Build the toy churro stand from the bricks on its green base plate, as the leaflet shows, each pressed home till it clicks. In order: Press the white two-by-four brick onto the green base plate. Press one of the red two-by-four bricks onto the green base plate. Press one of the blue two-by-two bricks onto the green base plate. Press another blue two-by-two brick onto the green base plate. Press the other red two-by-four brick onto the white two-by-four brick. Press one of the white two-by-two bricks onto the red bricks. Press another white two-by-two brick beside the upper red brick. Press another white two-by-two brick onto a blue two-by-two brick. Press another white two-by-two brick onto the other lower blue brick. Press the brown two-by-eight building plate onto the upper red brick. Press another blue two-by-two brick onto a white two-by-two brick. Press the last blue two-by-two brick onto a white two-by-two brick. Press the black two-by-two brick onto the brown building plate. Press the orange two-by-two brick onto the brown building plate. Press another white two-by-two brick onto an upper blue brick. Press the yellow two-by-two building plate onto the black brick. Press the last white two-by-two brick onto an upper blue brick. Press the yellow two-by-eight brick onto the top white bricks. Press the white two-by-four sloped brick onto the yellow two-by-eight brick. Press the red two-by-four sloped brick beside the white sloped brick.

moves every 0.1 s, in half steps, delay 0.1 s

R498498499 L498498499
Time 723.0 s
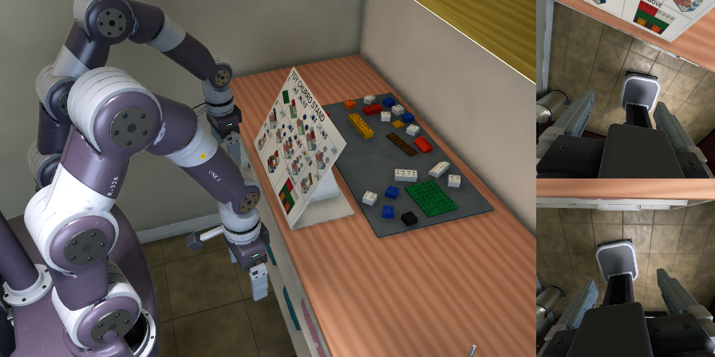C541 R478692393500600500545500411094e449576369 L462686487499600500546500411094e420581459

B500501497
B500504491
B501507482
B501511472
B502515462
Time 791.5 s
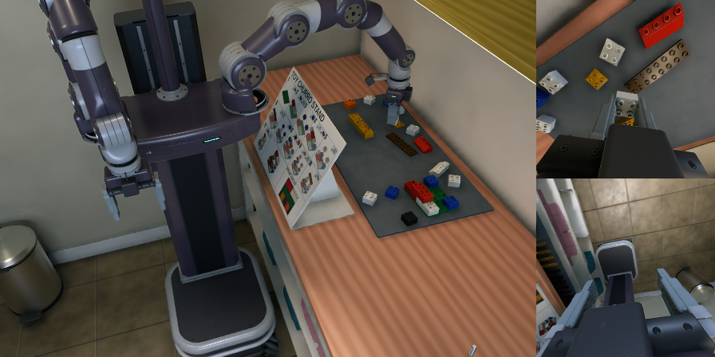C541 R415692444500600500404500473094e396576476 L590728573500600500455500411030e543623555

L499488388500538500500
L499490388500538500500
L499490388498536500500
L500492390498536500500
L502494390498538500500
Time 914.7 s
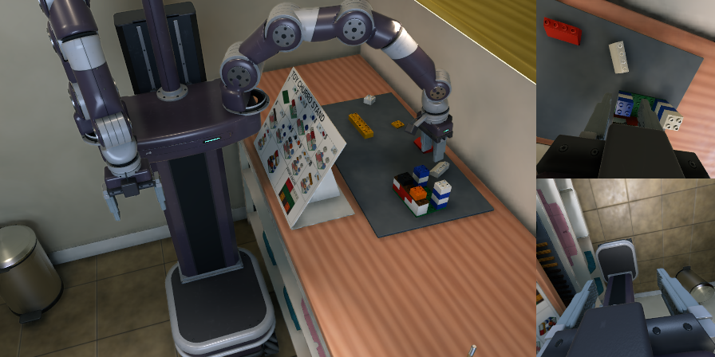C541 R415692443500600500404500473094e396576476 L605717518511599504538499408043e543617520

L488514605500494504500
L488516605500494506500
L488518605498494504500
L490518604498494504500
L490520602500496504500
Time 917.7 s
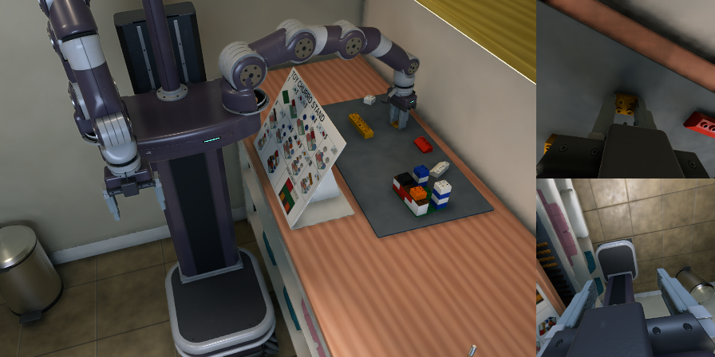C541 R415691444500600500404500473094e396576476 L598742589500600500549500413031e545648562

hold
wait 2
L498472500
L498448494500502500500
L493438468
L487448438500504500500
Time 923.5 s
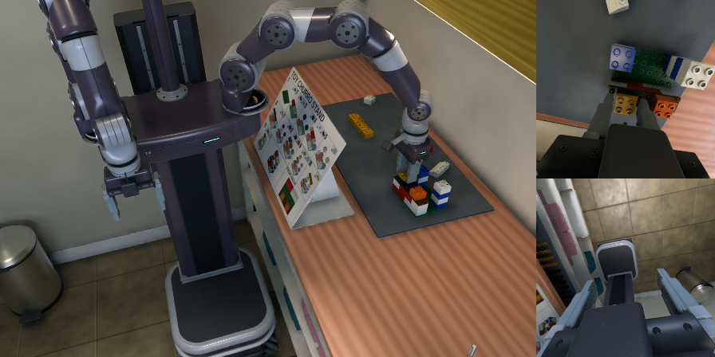C541 R415692443500600500404500473094e396576477 L585725502499600500534501406037e540615512

hold
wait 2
L498480502498500500507
L498466508498498500500
L498466540500494498500
L495474576502490498500
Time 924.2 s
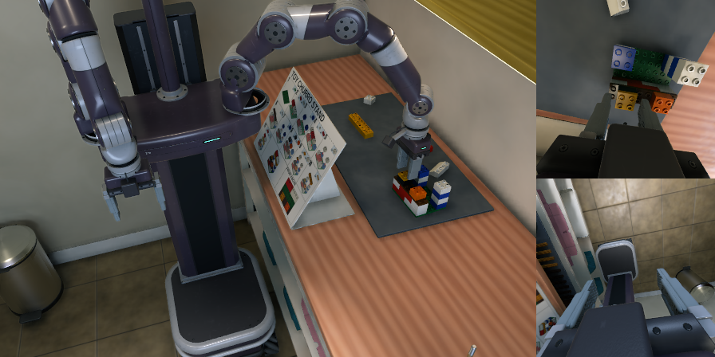C541 R415692443500600500404500473094e396576477 L585720503499600499535500406044e539613513

L494484600502488498500
L492494608502488498500
L494502610502488498500
L495504610502486498500
L495506610504486498500
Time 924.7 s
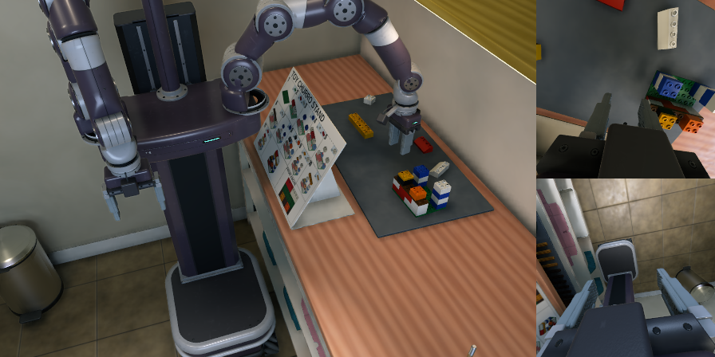C541 R415692444500600500404500473094e396576477 L584718529501600500544500410044e537608526

L492508608504488498500
L492510608504488498500
L495510610502486498500
L495510610502486498500
L495512610504486498500
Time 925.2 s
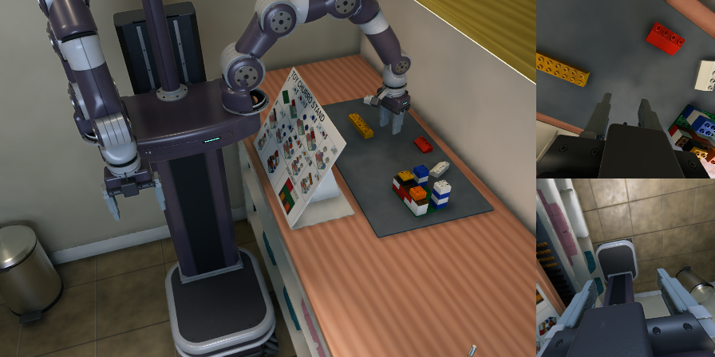C541 R415692444500600500404500473094e396576476 L582721557503600502555500416044e537610542

L497512610504488498500
L495512610504488498500
L494512608504486498500
L494514608504486496500
L494516608504488496500
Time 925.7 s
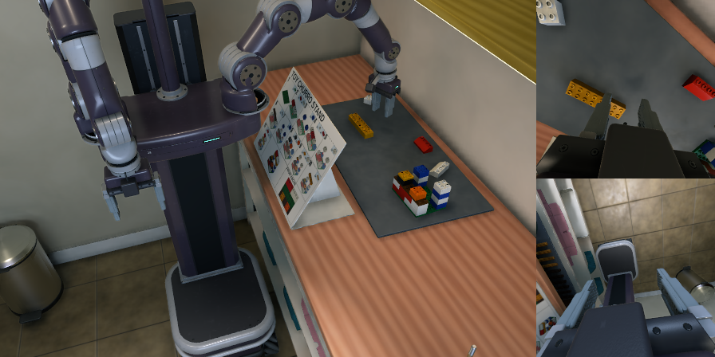C541 R415691444500600500404500473094e396576476 L581724585504600504564500423044e536617558

L494516608504488498500
L494516608504486498500
L494518606502486498500
L496518604502488496500
L496520598504488496500
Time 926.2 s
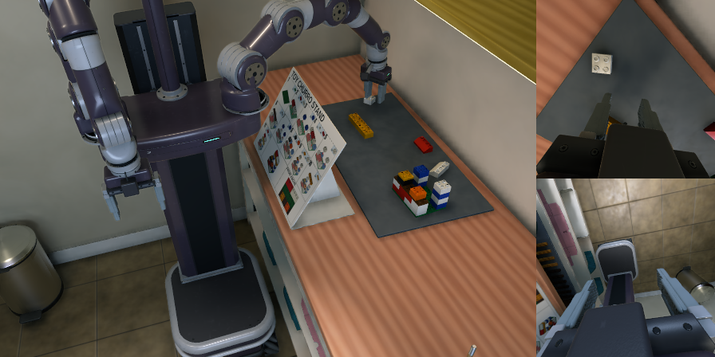C541 R415691444500600500404500473094e396576476 L580729613505600505573500431044e534629573

L495520576504490498500
L496518552
L499510526502498498500
hold
hold
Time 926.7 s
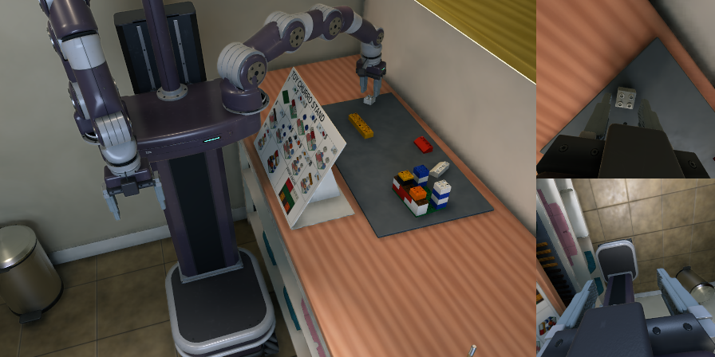C541 R415691444500600500404500473094e396576477 L579733628507600507577499436044e531643581

hold
hold
hold
L500500496
hold
hold
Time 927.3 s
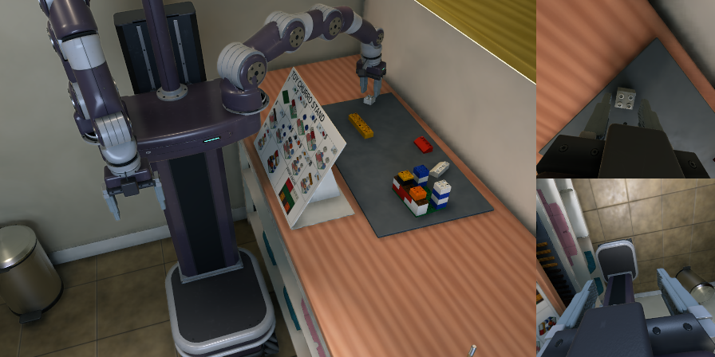C541 R415691444500600500404500473094e396576476 L579734628507600507577499436044e531643581

hold
L498510496
L498524496500502500500
L498532496
L500530498
L500518498502500500500
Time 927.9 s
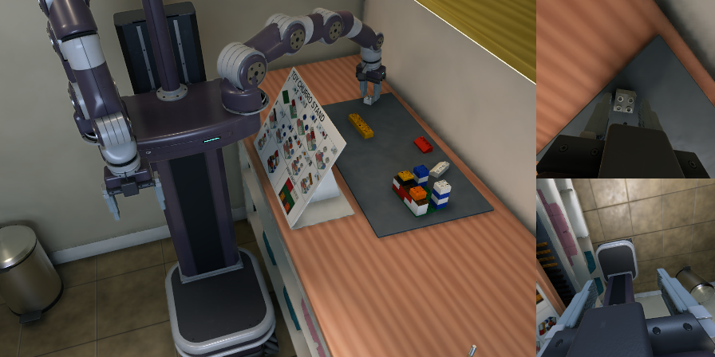C541 R415691444500600500404500473094e396576476 L579738627507600507576500435044e532647581

hold
hold
hold
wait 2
L498498500
hold
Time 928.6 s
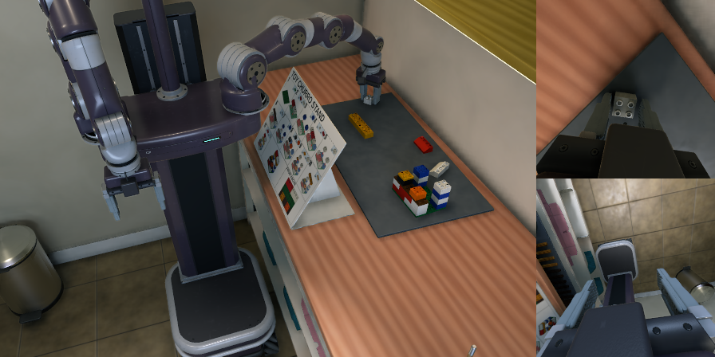C541 R415691444500600500404500473094e396576476 L579741627507599508576500435044e532649581

hold
hold
L498496498500500500460
L498496498500500500460
L498498498500500500460
L498498498500500500490
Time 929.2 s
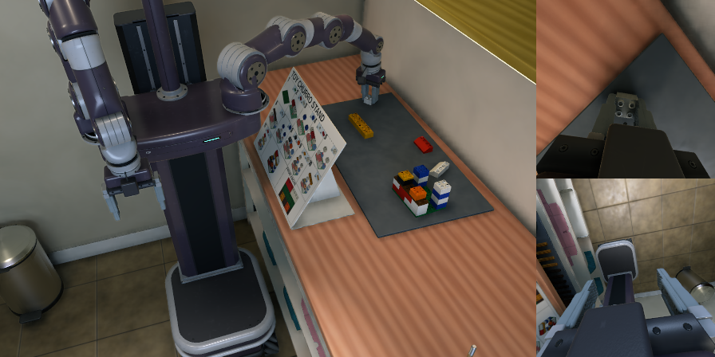C541 R415691444500600500404500473094e396576476 L579741628507599508576500435030e532649581

L498498498500500500490
L498498498500500500490
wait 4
L498472498
L498448492
L503438464500504500500
L507450432500508500500
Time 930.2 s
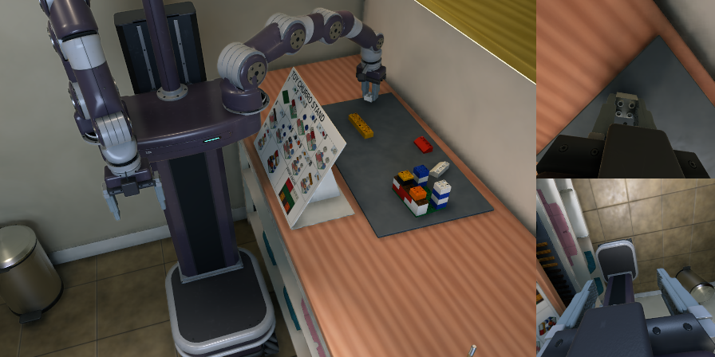C541 R415691444500600500404500473094e396576476 L579736627507599508576500435030e532644581

L512460405500512500500
L516468393500514502500
L517474387498514502500
L515478387498514500500
L515478387498514500500
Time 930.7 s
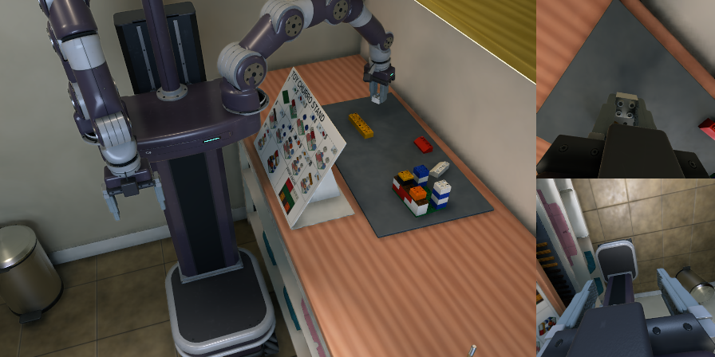C541 R415692444500600500404500473094e396576477 L583726605507599508569501428030e535625569

L515478385498514500500
L515480385498514500500
L515482385498516500500
L517482387498516500500
L517482385498514500500
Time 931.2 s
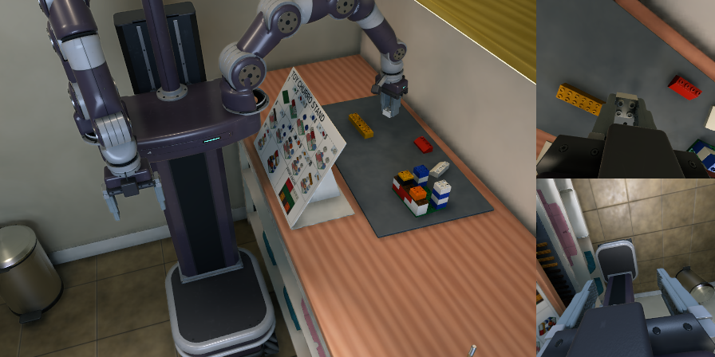C541 R415692444500600500404500473094e396576477 L588721576508599507559500420030e537615553

L515484387498514500500
L515484387498514500500
L517486385498514500500
L517486387500516500500
L515486387500516500500
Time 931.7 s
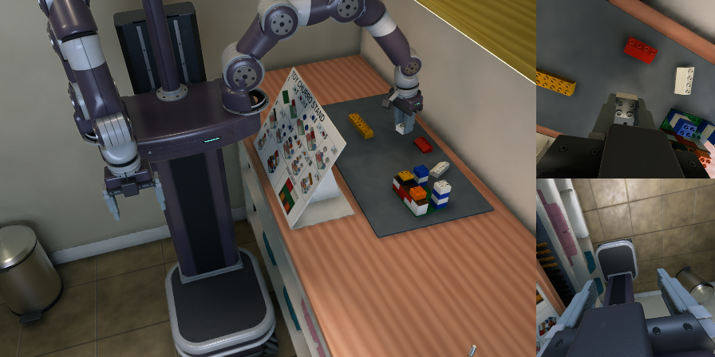C541 R415692444500600500404500473094e396576477 L592718547509599505549500413030e539611536

L517488385498514500500
L517490389498514500500
L514494395498514500500
L511500415498512498500
L508504442498508498500
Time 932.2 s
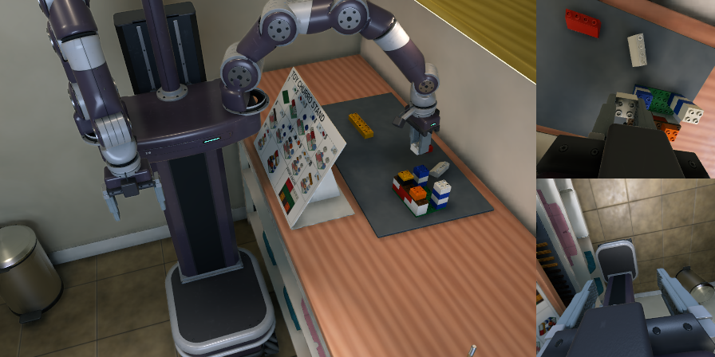C541 R415692443500600500404500473094e396576477 L597715521509599505538501408030e540612521

L503502470
hold
hold
hold
L498498502
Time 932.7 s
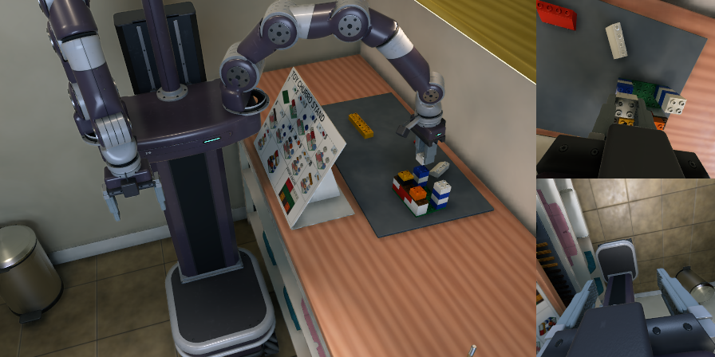C541 R415692443500600500404500473094e396576477 L598716511510599503534500406030e541613516

hold
L498498504
hold
hold
hold
L498520502
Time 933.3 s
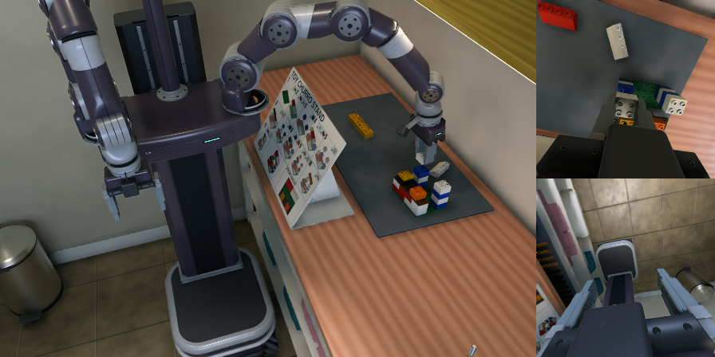C541 R415692443500600500404500473094e396576476 L598716511510599503534500406030e541613517

L498538504500500502500
L498534504
L498516502
hold
L496498500
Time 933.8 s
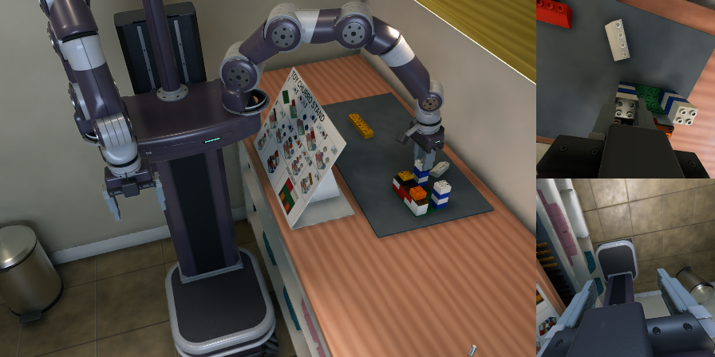C541 R415692443500600500404500473094e396576477 L599723512509600504534500406030e543618517

hold
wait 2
L498498500
hold
hold
L498498500
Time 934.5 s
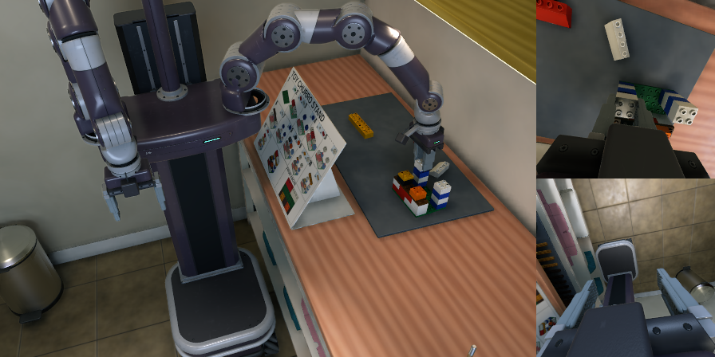C541 R415692443500600500404500473094e396576476 L598723511509600504534500406030e543618516

L498498500
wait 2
L498500500498500500500
L498502500
L498506502
L498510502
L498514502
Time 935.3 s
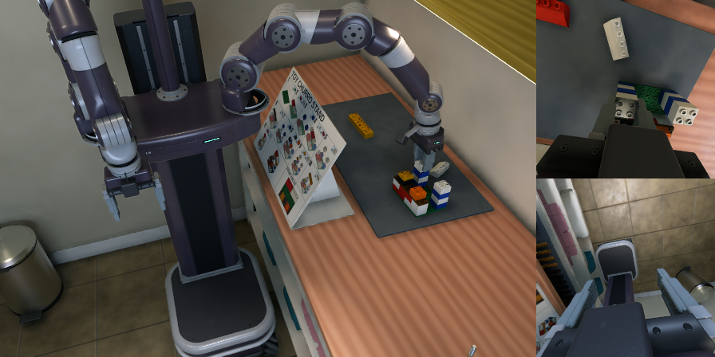C541 R415692443500600500404500473094e396576476 L599724511509600503534500406030e543619517

L496518500
L498520500
hold
hold
L496510502
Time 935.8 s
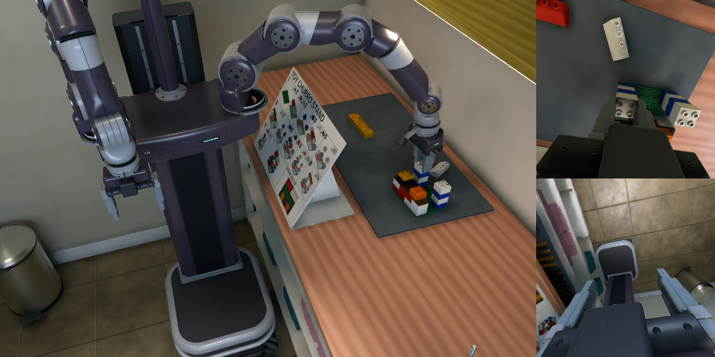C541 R414692444500600500404500473094e396576476 L599725511509600503534500406030e544620516

L496502502
L496500500
hold
L496500500
hold
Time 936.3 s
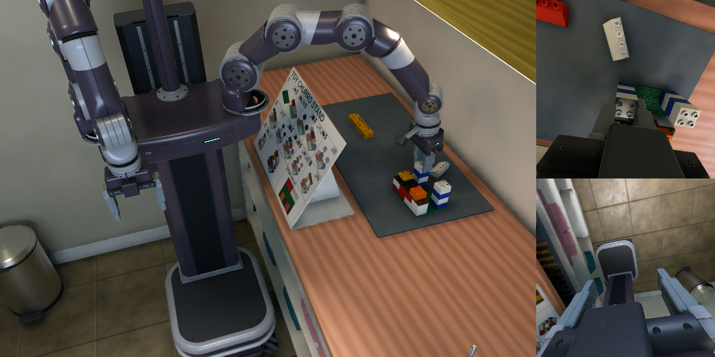C541 R415692444500600500404500473094e396576477 L599725511509600503534500406030e543619517

L496500500500500500513
hold
hold
L498496502
L498496502
